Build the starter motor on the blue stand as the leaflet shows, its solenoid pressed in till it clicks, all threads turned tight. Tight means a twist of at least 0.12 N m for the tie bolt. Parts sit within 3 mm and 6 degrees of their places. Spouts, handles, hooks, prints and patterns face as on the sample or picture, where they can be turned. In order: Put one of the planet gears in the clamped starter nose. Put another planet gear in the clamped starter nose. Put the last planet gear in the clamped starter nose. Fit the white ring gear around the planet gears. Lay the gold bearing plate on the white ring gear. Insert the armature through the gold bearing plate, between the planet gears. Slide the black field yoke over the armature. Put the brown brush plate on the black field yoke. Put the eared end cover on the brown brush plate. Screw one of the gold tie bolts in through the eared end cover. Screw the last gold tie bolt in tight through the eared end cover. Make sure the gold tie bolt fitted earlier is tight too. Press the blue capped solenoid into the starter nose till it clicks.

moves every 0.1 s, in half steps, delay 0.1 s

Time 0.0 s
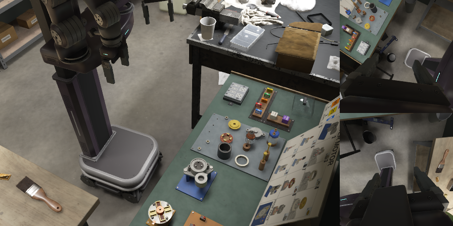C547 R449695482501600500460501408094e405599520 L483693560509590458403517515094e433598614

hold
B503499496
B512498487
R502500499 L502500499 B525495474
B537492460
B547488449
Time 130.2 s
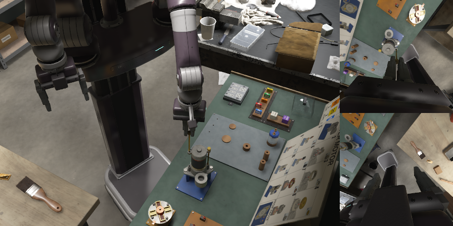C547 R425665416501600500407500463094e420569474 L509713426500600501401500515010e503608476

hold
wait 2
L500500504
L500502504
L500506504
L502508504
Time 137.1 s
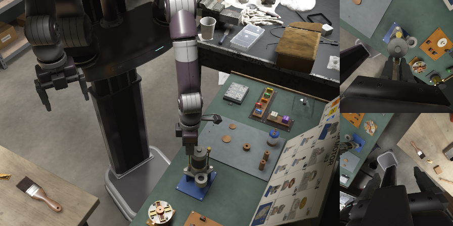C547 R425665416501600500407500463094e420569474 L509736426500600500506501400021e504624469

L502498504500390500500
L502498504498390501500
L499498503498390501500
L499498503500392500500
L499498503501392502500
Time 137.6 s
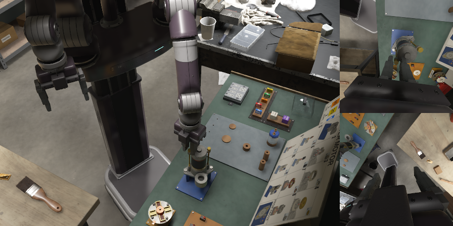C547 R425665416501600500407500463094e420569474 L509736426500600500587500450021e504624469

L500500504501390502500
L502500504500390500500
L501498502500390500500
L501498502498390501500
L500498504498390501500
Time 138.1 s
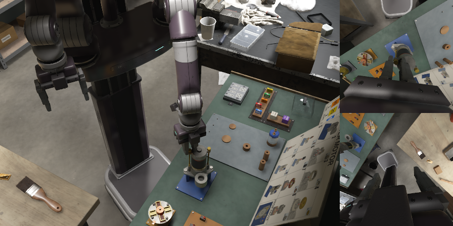C547 R425665416501600500407500463094e420569474 L509736426500600501589500545021e504625469

L500498504500392500500
L499498503500392500500
L501498502500390500500
L501498502500392500500
L499498503500390500500
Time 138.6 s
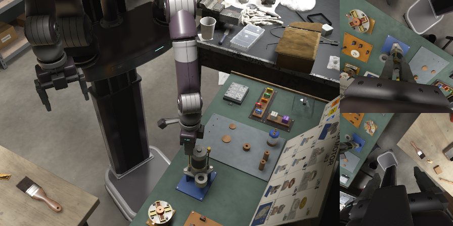C547 R425665416501600500407500463094e420569474 L509736426500600501511499599021e504625469

L499498503498390501500
L500498504498398501500
L502498504500426500500
L502498504500460500489
hold
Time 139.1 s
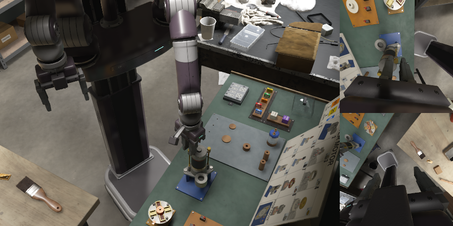C547 R425665416501600500407500463094e420569474 L509736426500600501430499571021e504625469

L499498503500496500500
L499498503500500500497
hold
hold
hold
hold
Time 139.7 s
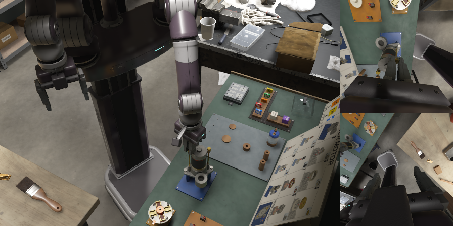C547 R425665416501600500407500463094e420569474 L509736426500600501425499566011e504625469

L499498503500544500500
L499498503500588500500
L497498504500608500500
L497498504500610500500
L498498505500610500500
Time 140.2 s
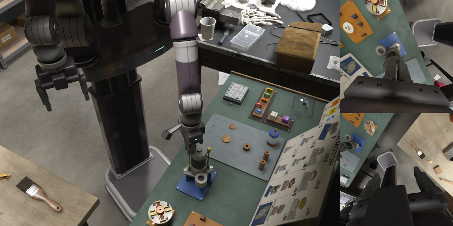C547 R425665416501600500407500463094e420569474 L509736426500600501476499597011e504625469

L498498505500610500500
L498498505500610500500
L497498506500608500500
L498498508500610500500
L498498508502610499500
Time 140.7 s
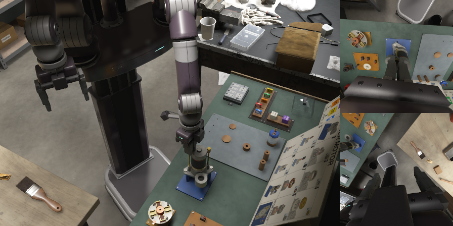C547 R425665416501600500407500463094e420569474 L509736425500600500567500574011e504624469

L498498508502612499500
L500498509502610499500
L500498509502610499500
L500498509502610499500
L500498509502610499500
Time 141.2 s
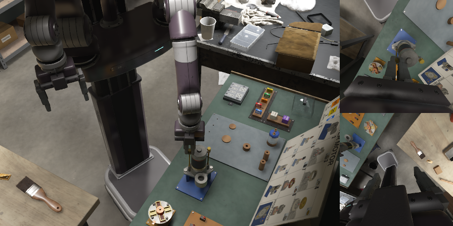C547 R424665416501600500407501464094e420569474 L509736425500600499599500483011e504624469

L502498508502610499500
L502498508502610499500
L502498508502610499500
L504498507502608499500
L504498507502608499500
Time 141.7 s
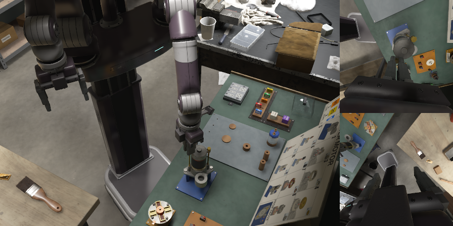C547 R424665416501600500407501463094e420569474 L509736425499600500539500408011e504624469

L504498507501610497500
L504498507499610498500
L503498505499610498500
L503498505500610500500
L505498504502612499500
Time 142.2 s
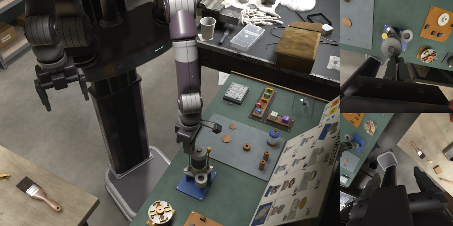C547 R425665416501600500407500463094e420569474 L509736426499600500445500416011e504624469

L505498504499604498500
L502498504499574498500
L502498504499540498510
hold
L502498504500504500500
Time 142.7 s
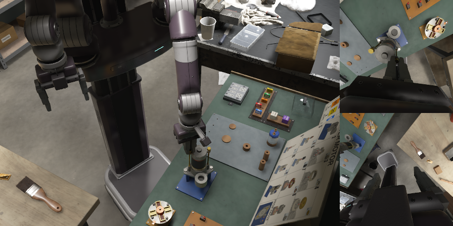C547 R425665416501600500407500463094e420569474 L509736426500600500405500468020e504624469

hold
L501498502500492500500
L501498502500454500500
L499498503500416500500
L500500504500396500500
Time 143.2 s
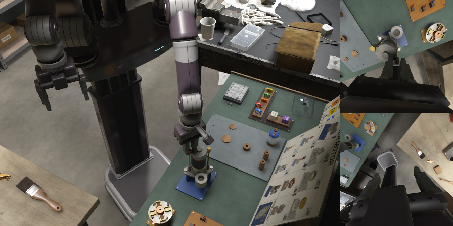C547 R425665416501600500407500463094e420569474 L509736426500600501414500449021e504625469

L500498504500390500500
L502498504500388500500
L501498502500390500500
L501498502500392500500
L499498503500392500500
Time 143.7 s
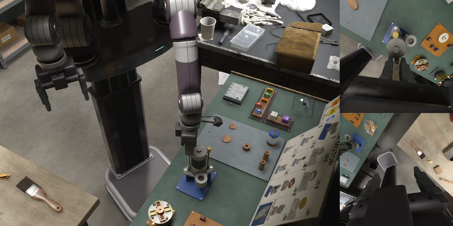C547 R425665416501600500407500463094e420569474 L509736426500600501496501400021e504625469

L499498503498392501500
L500498504498390501500
L502498504500390500500
L501498502500390500500
L501498502500390500500
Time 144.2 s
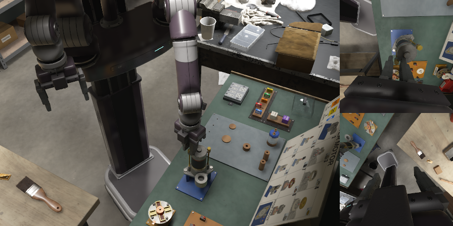C547 R425665416501600500407500463094e420569474 L509736426500600500581500442021e504624469

L499498503500392500500
L499498503500390500500
L500500504498390501500
L502500504498390501500
L502498504501390502500
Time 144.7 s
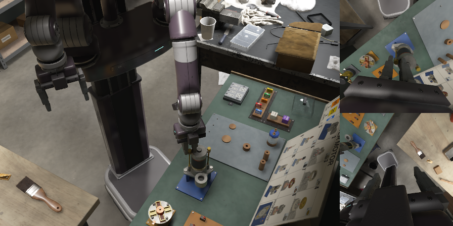C547 R425665416501600500407500463094e420569474 L509737426500600500593499536021e504624469

L501498502501390502500
L499498503500390500500
L499498503498392501500
L499498503498390501500
L500498504500390500500
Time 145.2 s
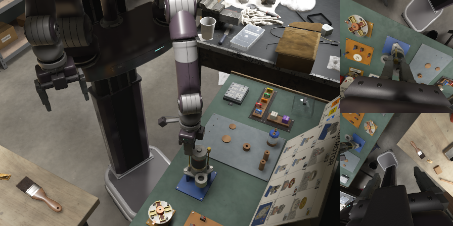C547 R425665416501600500407500463094e420569474 L509737426500600501521499598021e504625469

L500498504500390500500
L501498502500392500500
L501498502500396500500
L499498503500426500500
L500498504498460501500
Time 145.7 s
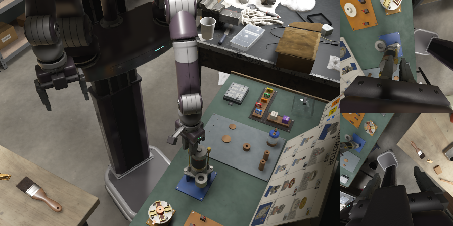C547 R425665416501600500407500463094e420569474 L509736426500600501432499574021e504625469

L500498504498486501500
L502498504500496500500
L501498502
L501498502500500500489
hold
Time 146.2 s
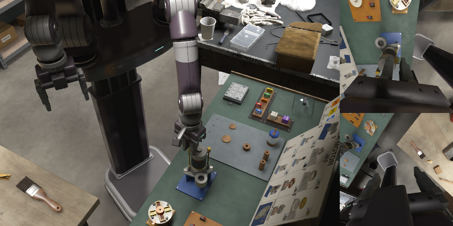C547 R425665416501600500407500463094e420569474 L509736426500600501425499566021e504625469

hold
L500498504500502500497
hold
L500498504500500500500
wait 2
L500498504500544500500
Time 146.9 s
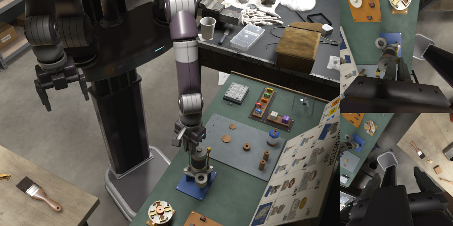C547 R425665416501600500407500463094e420569474 L509736426500600501425499566011e504625469

L500498504500588500500
L500498504500608500500
L498498505500612500500
L498498505499612498500
L498498505500612500500
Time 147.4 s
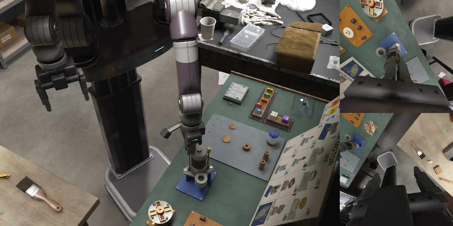C547 R425665416501600500407500463094e420569474 L509736426500600501484499599011e504624469

L498498505500610500500
L499498507500612500500
L499498507502610499500
L499498507502612499500
L499498507502612499500
